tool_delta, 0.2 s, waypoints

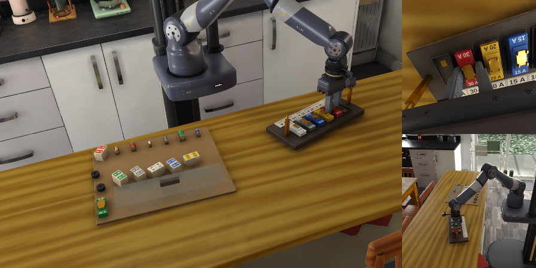R 369 780 1181, 0 100 -1, -84 0 -55, 25. Base. Camera 823, -5 58 81, 100 9 0

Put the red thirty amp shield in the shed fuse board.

R498501516499499500475 B500500501
